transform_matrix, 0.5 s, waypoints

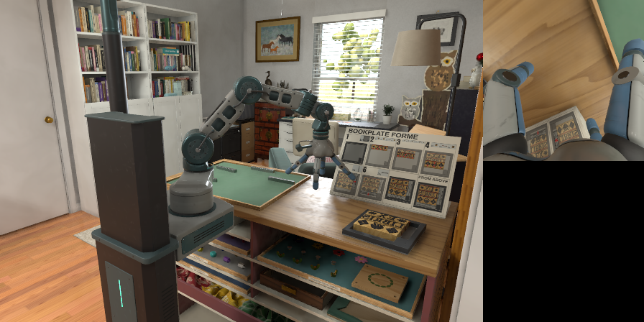R 526 -233 97, 4 0 -100, 97 26 4, 144, tips 0 -82 158, 124 0 138, 0 82 157, -124 0 139. Base. Camera -655 -725 500, 78 57 -26, 59 -81 -1
matrix: -0.256 0.966 0.042 0.526 0.967 0.256 0.001 -0.233 -0.010 0.041 -0.999 0.097; gripper: 0.144; thumb: 0.000 -0.082 0.158; index: 0.124 0.000 0.138; middle: 0.000 0.082 0.157; ring: -0.124 0.000 0.139
base: 0.000 0.000 0.000

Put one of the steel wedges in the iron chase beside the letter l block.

matrix: -0.702 0.713 0.004 0.605 0.713 0.702 -0.006 -0.082 -0.007 -0.002 -1.000 0.097; index: 0.124 0.000 0.139
